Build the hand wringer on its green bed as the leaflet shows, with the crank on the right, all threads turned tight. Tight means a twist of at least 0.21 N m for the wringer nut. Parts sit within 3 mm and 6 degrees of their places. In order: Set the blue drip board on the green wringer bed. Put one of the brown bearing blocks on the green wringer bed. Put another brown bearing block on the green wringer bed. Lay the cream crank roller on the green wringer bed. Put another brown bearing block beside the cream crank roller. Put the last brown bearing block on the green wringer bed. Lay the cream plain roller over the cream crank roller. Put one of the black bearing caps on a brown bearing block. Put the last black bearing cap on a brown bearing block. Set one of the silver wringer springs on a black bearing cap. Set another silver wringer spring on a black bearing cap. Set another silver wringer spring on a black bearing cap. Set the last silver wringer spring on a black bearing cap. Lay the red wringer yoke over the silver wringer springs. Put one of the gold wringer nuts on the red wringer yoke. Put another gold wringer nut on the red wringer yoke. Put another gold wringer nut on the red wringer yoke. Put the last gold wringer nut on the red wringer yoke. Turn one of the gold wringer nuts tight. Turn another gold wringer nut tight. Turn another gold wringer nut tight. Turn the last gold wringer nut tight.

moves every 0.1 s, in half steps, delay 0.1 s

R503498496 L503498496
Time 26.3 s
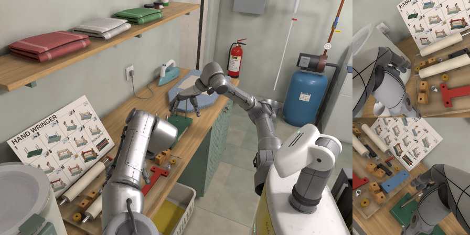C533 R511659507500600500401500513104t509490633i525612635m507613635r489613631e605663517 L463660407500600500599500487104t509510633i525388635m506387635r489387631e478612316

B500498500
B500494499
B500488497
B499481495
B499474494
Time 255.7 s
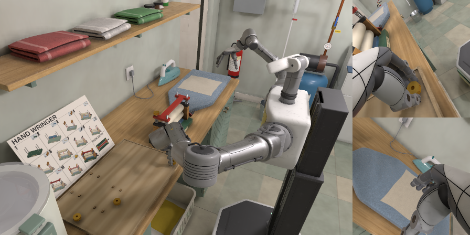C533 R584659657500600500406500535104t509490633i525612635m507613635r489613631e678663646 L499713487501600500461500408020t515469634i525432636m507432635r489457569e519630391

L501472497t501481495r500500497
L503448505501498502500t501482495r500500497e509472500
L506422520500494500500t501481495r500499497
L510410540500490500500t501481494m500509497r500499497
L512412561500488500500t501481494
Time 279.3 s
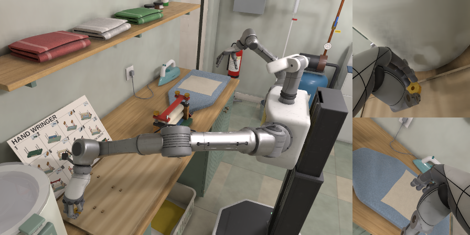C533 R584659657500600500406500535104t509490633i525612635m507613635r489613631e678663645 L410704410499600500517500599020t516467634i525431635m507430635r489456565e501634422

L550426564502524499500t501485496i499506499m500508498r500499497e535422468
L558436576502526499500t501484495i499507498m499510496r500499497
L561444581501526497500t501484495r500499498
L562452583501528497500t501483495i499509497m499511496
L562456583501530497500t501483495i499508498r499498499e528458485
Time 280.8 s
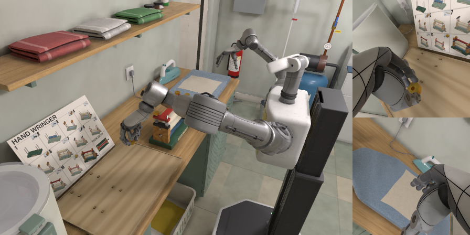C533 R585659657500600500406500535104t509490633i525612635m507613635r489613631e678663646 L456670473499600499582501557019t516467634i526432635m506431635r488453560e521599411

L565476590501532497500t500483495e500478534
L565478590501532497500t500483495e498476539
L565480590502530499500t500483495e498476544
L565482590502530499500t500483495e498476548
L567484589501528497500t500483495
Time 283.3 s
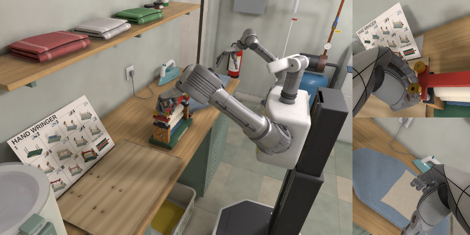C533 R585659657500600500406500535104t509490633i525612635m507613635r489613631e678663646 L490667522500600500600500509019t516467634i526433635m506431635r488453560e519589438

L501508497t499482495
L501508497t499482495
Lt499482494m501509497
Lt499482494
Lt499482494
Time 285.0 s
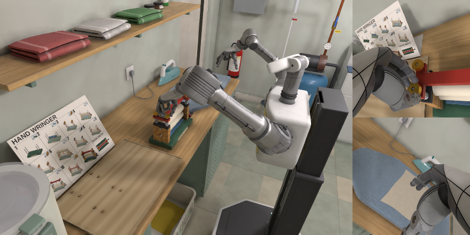C533 R585659657500600500406500535104t509490633i526612635m507613635r490543572e677663646 L490669522499600500600501509019t516468634i526433635m507432635r488453560e518590439

Re479522507 Lt500481494
Re472526508 Lt500481494
R499494494500496500500t501505501i500496501m500497500 L501500497500498500500t500490497i499503499m500505498
R493488486500490500500t501508501i500493501m500493500e483500507 L501504497500490500500t500499500i500501500m500501500
R482484474500482500500t502511500i500490500m500490500 L503504496500476500500t500501500i500499500m500499500
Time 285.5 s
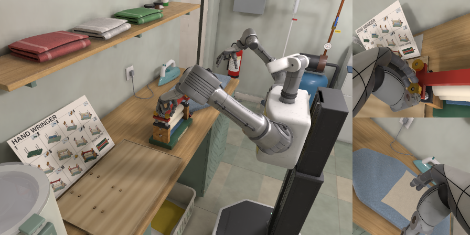C533 R584658657500600500406500534101t509493634i526610636m507611635r489543572e673667647 L490669522499600500599501510020t515468634i526433635m507431635r488453560e518589439

R469482462500472500500t502510500i500490500m500489500 L503504496499458498500i500499500
R462484454500464500500t502510500i500491499m500490500 L501502497500442500500t500501500i500499500m500499500e508484566
R462488450500460500500t502509500i500491500m500490500 L502498499500430500500i500499500m500499500
R465490451501460502500t502510500i500490500m500489500 L504496498500432500500t499503500i500496500m500496500
R465492451499460503500t502511500i500489500m500489500 L504498498500446500500i500495500
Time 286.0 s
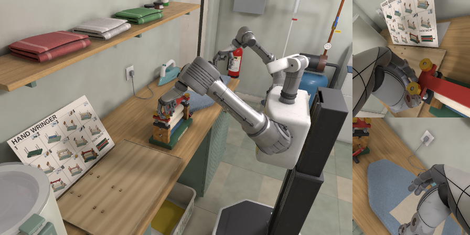C533 R575655647501600501400501506069t512509634i526594635m506595635r489543572e668661649 L490670522500600501585500553024t515471634i526431635m507429635r488453560e520587451

R464494453498460501500t502510500i500489500m500489500e472478508 L501498497498466501500e500502530
R465494455498460501500t502510500i500489500m500489500e468478508 Lr500502505e503498523
R466494457499458503500t501508500i500495500m500495500 Lr500501505
R468496456499458503500t500502500i500495500m500495500 L504498498500500500500r500501506
R469496458498460501500t500502500i500497500m500496500 Lr501501506
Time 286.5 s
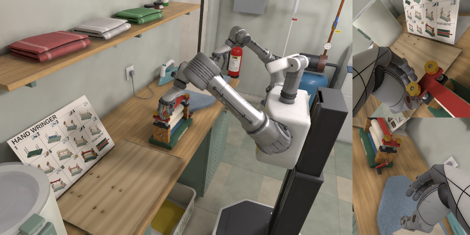C533 R566654636501600501405501470040t514523634i526579636m506580635r489543572e662653651 L490670522500600500572500569031t515473634i526426635m507426635r488454564e521586458

R469496458498460501500m500498500
R470498459498460501500t501512498i499494499m500495498r500501497 Lr501502504
R470498459499460503500t500501500i500499500m500499500r500500499e448492509 Lr500501502
R468498460499460503500t500504499i500497499m500497499e430520514
R468498460498460501500t499496501i500503500m500502501e417532514
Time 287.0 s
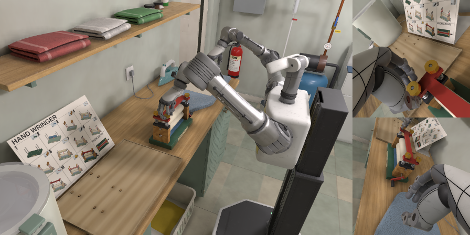C533 R558654626500600501421501438030t515528633i525574635m506575635r489544570e653644652 L490670522500600500572500569031t515473634i526426635m507426635r489456571e521586458

R470498459498460501500i500502500r500500501e417524510
R470498459498460501500e421520505
R472498460500460500500
R472500460500460500500
R471500461498462501500
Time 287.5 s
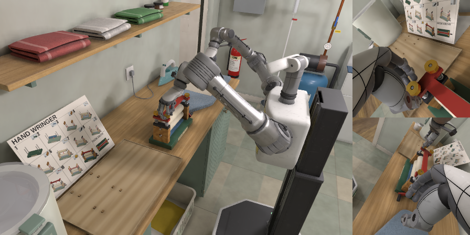C533 R549654617501600500449501414034t514526634i525576635m506576635r489543571e633650655 L490670522500600500572500569031t515473634i526426635m507426635r489456571e521586458

R471500461498462501500
R471500461500460500500
R470500459501460502500
R470500459501460502500e430492483
R470500459500460500500e438480481 Le496504505
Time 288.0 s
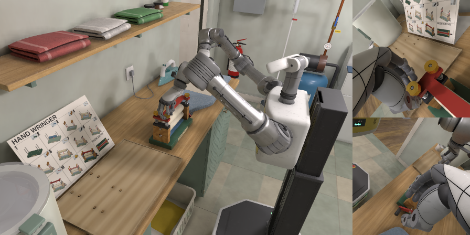C533 R541655608500600500482500402034t514526634i525576635m506576635r489543571e611655652 L490670522500600500572500569031t515473634i526426635m507426635r489456571e521586458

R470500459500460500500e437474479
R470502459500462500500e438484476
R469502458500462500500e439478473
R468502456500460500500e445470472 L501498497
R468504456501460502500e440468468
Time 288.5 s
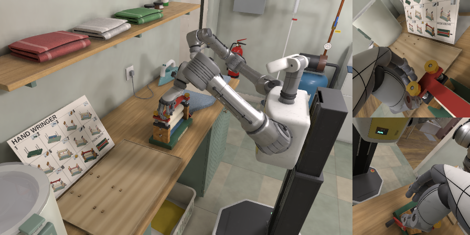C533 R532656598501600500518500402034t514526634i525576635m506576635r489543571e596649647 L490670522500600500572500569031t515473634i526426635m507426635r489456571e521586458

R467502454501460502500e438472465
R465506455500460500500e442470463
R464506453500462500500e442462458
R463510452501462502500e442464454
R462512450501462502500e440478450
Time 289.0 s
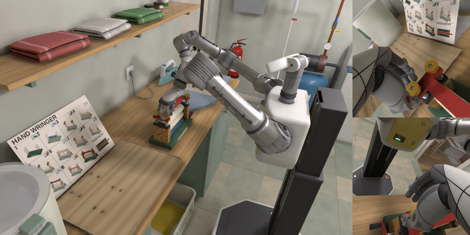C533 R523658587501600500551500414034t514526634i525576635m506576635r489543571e581640638 L490670522500600500572500569031t515473634i526426635m507426635r489456571e521586458

R468514456501466502500e446482454
R477518469500476500500e461488464
R488516481500484500500e477496478
hold
hold
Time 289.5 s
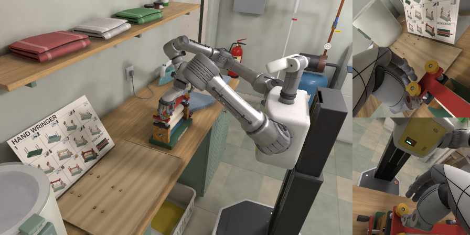C533 R516662579501600500570499428034t514526634i525576635m506576635r489543571e570635629 L490670522500600500572500569031t515473634i526426635m507426635r489456571e521586458

hold
R501498497
R501504497m500499500
R503514496
R503522496499500503500
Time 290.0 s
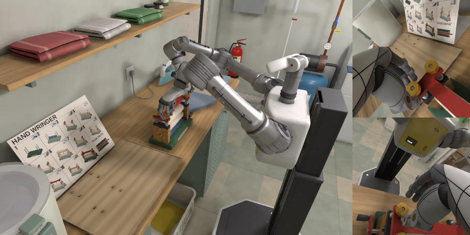C533 R516663579501600500570500428034t514526634i525576635m506576635r489543571e570635629 L490670522500600500572500569031t515473634i526426635m507426635r489456571e521586458

R501524497
R502524499
R503522496
R503516496
R501508497
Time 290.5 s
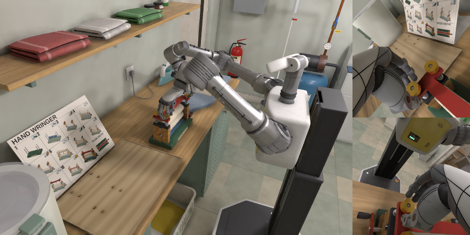C533 R516670579500600500570500428034t514526634i525576635m506576635r489543571e570639630 L490670522500600500572500569031t515473634i526426635m507426635r489456571e521586458

R502500499
hold
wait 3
R503496496
hold
hold
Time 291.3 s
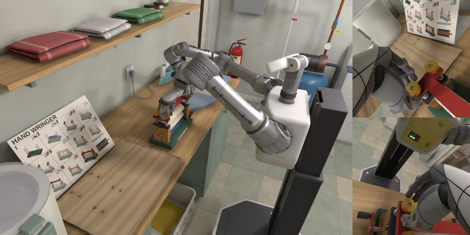C533 R516670579499600500570500428034t514526634i525576635m506576635r489543571e570640630 L490670522500600500572500569031t515473634i526426635m507426635r489456571e521586458

hold
Rt500503500i500498500m500497500 Lt501496500i499502500m500503500
R504498498500502500500t501506500i500494500m500494500 L501500497t501493500i499506500m500507500
Rt502509500i500491500m500491500 L501500497500502500500t502490500i500509500m500510500
R501498497500504500500t502510500i500489500 Lt500500499i500504500m500505500
R501500497500506500500t500499500i500496500m500495500 L503498496500506500500t500498499i500499500m500502499
R501500497500512500500t500504499i500499500m500498499 L503500496500512500500t501491497i499502499m500505497r500500499
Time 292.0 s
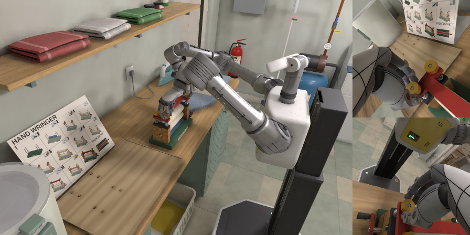C533 R516670579499600500569500427022t515531635i526569636m506569636r489543571e571640631 L490670522500600500573500569022t515470635i526432636m507431637r489456571e521586458

R502500499500526500500t501511496i499496498m500495497r500500497 L502500499500526500500t502483496i499506498m500507497r500500497
R502500499500544500500t502519494i498493497m500492496e527492522 L502498499500544500500t502482495i499508498m499508497
R504498498500570500500t502519494i498492497r500500497 L501498497502570499500t501486497i499506499m499507498r500500497
R504498498500592500500t502519494i498491497m500491496r500500497 L501498497502592499500t501484496i499507498m500508497r500500497e487522405
R504498498500602500500t502519495m500491497r500500497 L503498496503602501500t502482495m500508497r500500497
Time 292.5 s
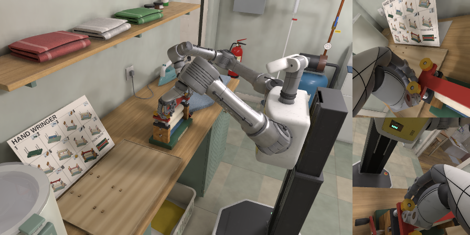C533 R516670579500600500542500409020t516532634i525568635m507568635r489543568e578638636 L490670522500600499591500542020t515468634i525432635m506432635r489456568e520587449

R504496498498604501500t502519495r500500497 L503498496503604501500t502480494i499508497m500508496r500500497
R504498498498604501500t502519495r500501497e588470539 L501498497502604499500t502480494r500499497e493546391
R504498498499604503500t502519494r500501497 L501498497502604499500t502481494i499509497m500509496r500499497
R504498498499604503500t502519494r500501497 L501498497502604499500t502481494r500499497e503540415
R505498497497604504500t502519494r500501497 L500498496504604498500t501481494r500499498
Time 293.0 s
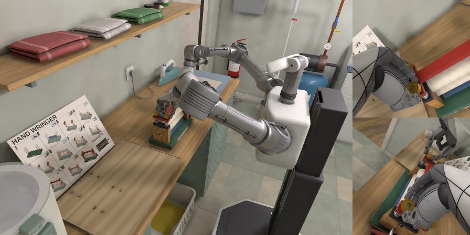C533 R516670579501600501454502411020t515532634i525568635m507568635r489544564e599631646 L490670522500600498589499454019t516468634i526432635m507432635r489455563e517596423

R505498497497598504500t502519494 L501498497504598498500t501482494
R504498495499594503500t502519494r500501499 L499498498504592500500t501482494r500498499
R503498494500592500500t502519494m499491496r500502499 L499498498502592499500t501482494i498510497e471558488
R502498495501592502500t502519494 L499498498502592499500t501482495e455580501
R502498495501596502500t502518494m499490496 L499498498501596497500t501482495
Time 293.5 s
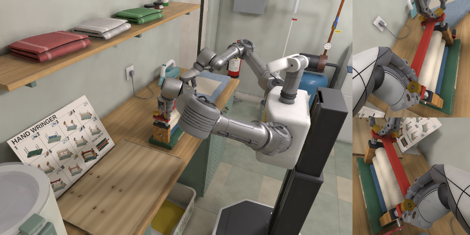C533 R517670579501600500402501478020t516532634i525568635m507568635r489546561e605626647 L490670522499600499522499403019t516467634i526431635m507432635r489453560e516605412

R502498495501600502500t502518495 L501498497501600497500t501482495
R502498495500602500500t502518495 L502498499501604497500t501483495
R502496495502604499500t502518495e409464439 L502498499501604497500t501483495e452550581
R501496493502604499500t501518495e417438424 L502498499499604498500t501483495
R501498493504604498500t501519495i499492498e436402407 L502498499499604498500t501483495i498511497
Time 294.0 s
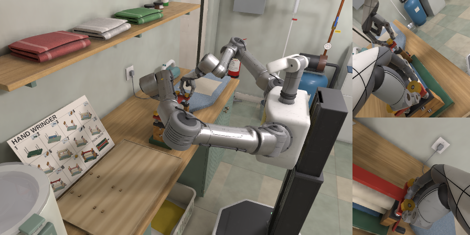C533 R517670579500600498421501562020t515532634i525568635m506568635r489547560e589620637 L489670522499600500438500421019t516466634i526431635m507432635r489453560e504622423

R502496495504592498500t501518495e458392402 L502498499499592498500t501483495
R502496495504568498500t501518495e477410417 L503498496497568499500t501483495
R500496496503540501500t501518494e486444444 L504498498497540499500t501484495
R501496497503518501500t501517494 L501496497497518499500t501483495
Rt501517494 Lt501483495
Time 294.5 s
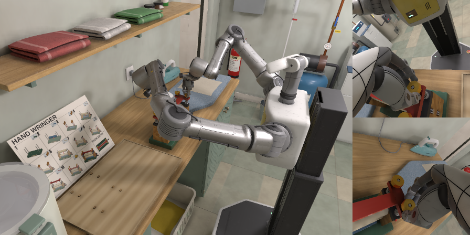C533 R517670578500600499478501598019t516533634i525568635m506569635r489547560e579598618 L489670522500600501402500478019t516467634i525431635m507432635r489453560e499627442

Rt501517494 L503498496t500489497i499509498m500506498
Rt501518494 Lt500487496i499510497m500507497
R501496497500500500500t501518494 Lt500485496m500508497
R501496497500494500500t500509498i499496499m500495498 L501498497500494500500t500492498i499505499m500504499
R501498497500484500500t500499500i500499500m500499500 L501498497500484500500t500499500i500499500m499500500
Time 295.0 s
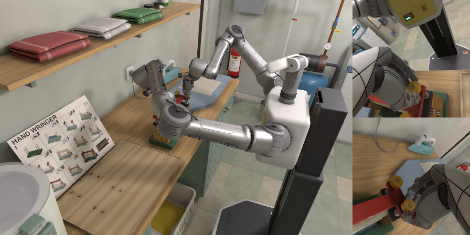C533 R517670578500600500480500598019t516533634i525568635m506569635r489547560e579597617 L490670522500600500402500481019t516467634i526431636m507432635r489453560e499627443

R503498496500466500500i500501500m500501500 L503498496500464500500t500501500m500499500
R503498496500442500500 L503500496500440500500i500499500
R504498498500420500500t500499500i500501500m500501500e549526560 L503500496500420500500t500501500m500500499e518482427
R504498500498406501500i500501500 L503498496500404500500i500499500m500500499
R504498500498396501500t499496500i500504500m500504500 L504496498500394500500t499504500i499495500m500496499e537462411
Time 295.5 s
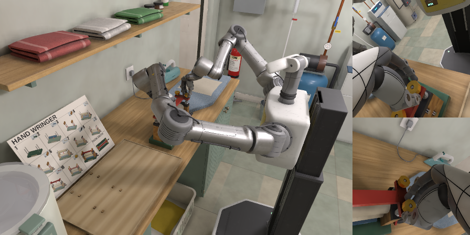C533 R516670578500600500451500587023t515531634i526570636m506571636r489547560e586601625 L489671522500600500412500452023t515469634i526429636m507429636r489453560e501625432

R503500501498392501500t500497500m500503499 L504496498503392501500i499495499r500502505
R503500501498396501500m500503499e578542558 L504498498503394501500e548446432
R504500503498400501500r500498505 L504498498503398501500i501500500m500499500r500501506
R504498503496402502500m501500500r500497507 L504496500503402501500i501502500r500501506
R502496504496404502500r500498508 L505496502504406503500
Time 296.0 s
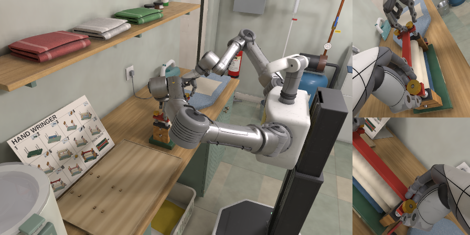C533 R517670578501600501400501506031t515527634i526574636m506575635r489546561e605610640 L489671521500600498494498400032t515473634i525424635m507425635r489455565e512612414

R499498503496408502500r500499506 L505498502504406503500r500501504
R498498501498406501500r500499504 L504498500503404501500r500501502
R500498500497404499500e469536505 L504500500503402501500e497476538
R499498498497400499500r500500501 L503500501501400502500
R502498499497396499500r500500501 L504498503501396502500
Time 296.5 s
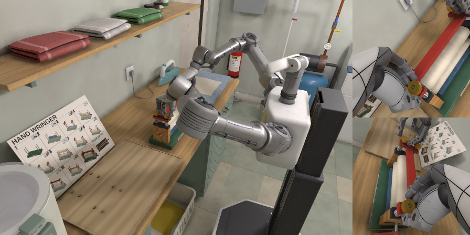C533 R517670579500600501430501429030t515527634i526574636m507574635r489543570e608616644 L490670521501600499571499430031t515473634i526426635m507425635r489457571e516604415

R501498497499394498500 L504498503499392503500e492458601
R501498497499392498500 L503498501499392503500
R502498495499392498500e396534457 L503496501498392501500e504456620
R502498495501394497500 L503498501498394501500
R502496495501412497500 L504496500496412502500
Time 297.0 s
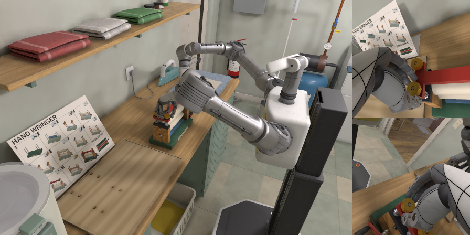C533 R516670579498600500515500401030t515527634i526574636m507574635r489543571e588627639 L490671522501600501599499515031t515473634i526426635m507425635r489457571e515594438

R502498495503438496500e440510459 L504498498496438502500
R503498496503466496500 L504498498498466501500
hold
R503498496
hold
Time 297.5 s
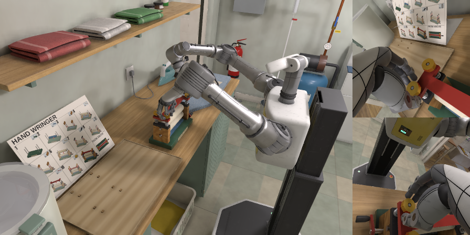C533 R516670579500600500559500420030t515527634i526574636m507574635r489543571e576629632 L490670522500600500580500559031t515473634i526426635m507425635r489457571e517591453

Ri500498500m500499500 Lt500498500m500501500
Rt501504500i500495500m500496500 Lt501495500i500504500m500504500
Rt501507500i500494500m500492500 Lt501494500i500507500m500507500
R503500496500502500500t502510500i500494500m500490500 Lt501495500i500510500m500510500
R502500499500504500500t501503500i500499499m500495500 L502498499500502500500t500500499i500505500m500505500
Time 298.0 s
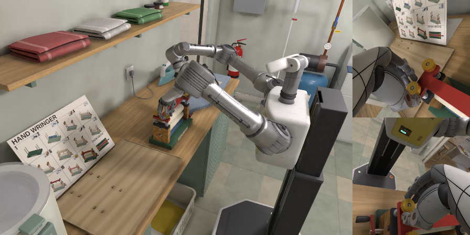C533 R516670579500600500559500420024t515531634i526571636m507571635r489543571e575629632 L490670522500600500581500559024t515469635i526429635m507429635r489457571e517591453

R502500499500506500500t500502499i500497499m500500499 L502498499500506500500t500496499i499500500m500501499
R502500499500510500500t501509497i499493498m500497498r500500498 L502500499500512500500t501488497i499502499m500503498r500500498
R504498498500526500500t501516495i498490498m499493497r500500497 L502498499500526500500t502481495i498506498m500507497r500500497
R504498498500546500500t502518494i498489497m499492496r500500497 L501498497500544500500t502481495i499507498m499508497r500500497
R504498500500572500500t502519494m499492497r500500497e557486536 L501498497500572500500t502482494i499508497r500500497e492516429
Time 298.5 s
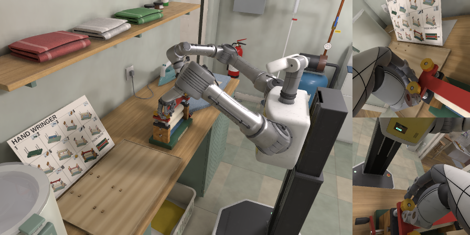C533 R516670578500600500551500414019t516532634i526569636m507567635r489543570e577629633 L490670522500600500586500551020t516468634i526432635m507431635r489457570e516591451

R504498500500596500500t502518494m500493497r500500497 L503498496502598499500t502481494m500509496r500500497
R504498500501612502500t501518495i498489497r500500497e595468543 L502498495502612499500t502481494r500500497e492542382
R504498498499616503500t501518495r500500497 L502498495502616499500t501481494r500500497
R504498498499612503500t501518495r500501497 L502498495503612501500t501481494r500499497e502548393
R504498500499608503500t501519495r500501497 L500498496504608500500t501482494r500499497
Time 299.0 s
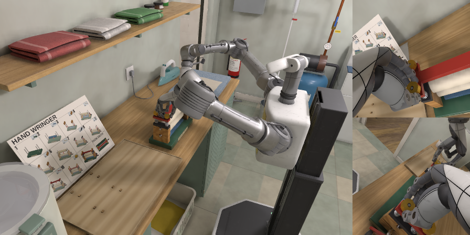C533 R516670579501600501470501405019t516532634i526568636m507566635r489543565e598622643 L490670522501600498596499471019t516467634i526433635m507431635r489457565e515598427

R505498497499604503500t501519494r500501497 L498498496504604498500t501482494r500499497
R504498495497598504500t501518494r500501498 L498498496502600499500t501482495r500499498
R504498495499596503500t501518494e508478494 L498498496502596499500t501482495
R504498495499594503500t501518494r500502499 L496498497502592499500t501482495r500498499e478544493
R503498494501592502500t501518494 L496496497504592498500t501482494e460574505
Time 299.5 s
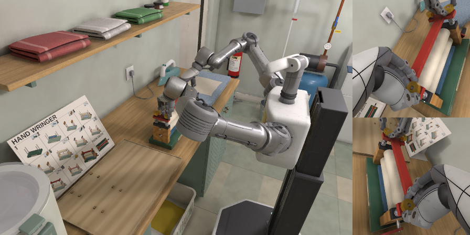C533 R517670579501600500406501465018t516533634i526569636m507567635r489545561e609614643 L490671522500600498535498406019t516467634i526433635m507431635r489455561e516606412

R501498493501598502500t501518494 L496498497504598498500t501482494m499509497
R501498493500608500500t501517494 L496498497502608499500t501482494
R501498493500614500500t501518494e409456435 L497496499501614497500t501482495
R499498494502616499500t501518494 L498496501501618497500t501483495
R499498494504614498500t501518494 L498496501501616497500t501483495
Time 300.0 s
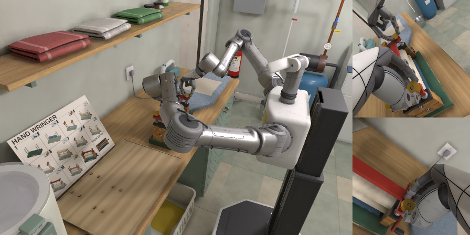C533 R517670579500600498415501553019t516533634i525569636m507567635r489547560e596607635 L490671521499600499448499414019t516467634i526432635m507431635r489453560e505623421

R499498494504614498500t501518495e411462409 L499498503499616498500t501483495e468532620
R499496494504596498500t501518495e436456412 L501498502499596498500t501483495m500510496e482506604
R499496494504570498500t501518495e461450421 L501496502497570499500t501483495
R499496494503540501500t500519494e480462445 L503496501498538501500t501483495
Rt500518494 L503496501498516501500t500483495
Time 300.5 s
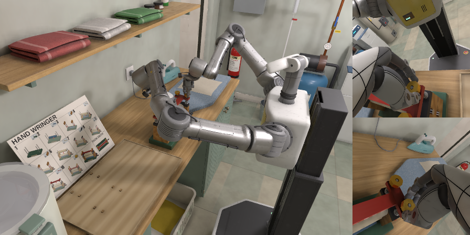C533 R517670578500600499486501599019t516533634i525568636m507567635r489547560e579596615 L489671522501600500401501485019t516466634i526432635m507430636r489453560e499628444

Rt500518494 Lt501483495
Rt500518494 Lt501483495
R502498499t500518494 Lt500483495
Rt500518494 Lt500483495
Rt500518494 Lt500483495
Rt500518494 Lt500483495
Rt500518494 Lt500483495
R502498499t500518494 Lt500483495
Rt500518494 Lt500483495
Rt500518494m500493498 Lt500483495
Rt499518494 Lt500483495
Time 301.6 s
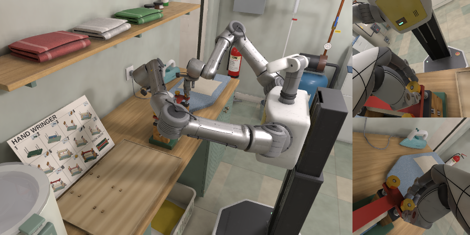C533 R517670578500600500492500600018t516533634i526569636m507567635r489547560e579593613 L489671522500600500400500492019t516466634i526432635m507430635r489453560e498628446

Rt499518494 Lt500483495
Rt499518494 Lt500483495
Rt499518494 Lt500483495
Rt499518494 Lt500483495
R502498499500498500500t499513496i499492497m500495498 L502498499500498500500t500488497i499506499m499508497
R499498498500488500500t500504499i500498499m500499499 L502498499500488500500t500497499i500502499m500502499
R498498496500474500500t500499500i500501500m500501500 L502498499500474500500t500501500i500499500m500499500
R498498496500450500500 L502498499501450502500
R499500498500426500500t500499500m500501500 L502498499501428502500i500499500m500499500e511488435
R502500499498408501500t500499500i500501500 L501498497500408500500t500501500i500499500
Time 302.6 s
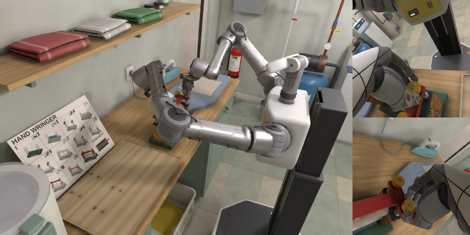C533 R516670578500600500467500594022t515531634i526571636m507569636r489547560e581594616 L489671522500600499406499467023t515468634i526430635m507428636r489453560e499628441

R504498498498396501500t500497500i500503500m500502500e571538580 L502498499502394499500t499503500i499497500m500497500e529472406
R504498500498392501500t499494500i500505500m500504499r500498503 L504498498503390501500t499504500i499496500
R505498502498390501500t499495500m500505499r500497507 L504498495503390501500e546450415
R504498503498390501500t500498500i500502500m500503500r500497507 L505498497503390501500i500499500
R502498504498392501500t500501500i500500499r500499506e568538548 L504498498504390503500t500501500i500501500r500502505e550430453
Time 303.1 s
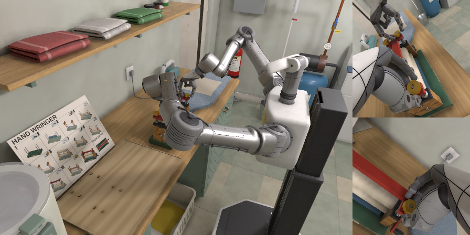C533 R517670578501600501404501530033t514526634i526575636m507575635r489544565e599604634 L489671521500600498470498404030t515472634i526425635m507426636r489453560e507619419

R502500504496398502500r500500504 L504498500504398503500i500501500r500503507
R501498502496404500500m500499500r500500503 L506498499504404503500r500503507
R499498503496408500500r500500502 L504500500503408501500r500501506
R498498501497408499500e481540512 L502500499501406502500e502474526
R499498498497402499500e457562513 L502500499501402502500r500500503
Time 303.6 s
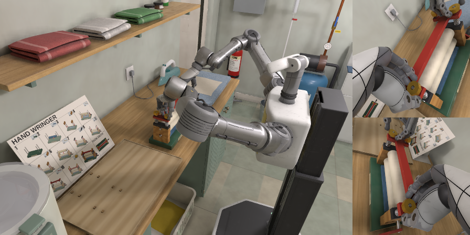C533 R517670579500600501417501445031t515527634i526575635m507574635r489543571e610610642 L490671522501600500555499417030t515473634i526426635m507425636r489457569e516606412

R502500499497396499500 L504498503499396503500
R502498499497392499500 L503498501499392503500
R501498497498390496500 L503498501499388503500e495454611
R502498495500388496500 L502498499496388502500
R502496495500388496500 L502498499496390502500
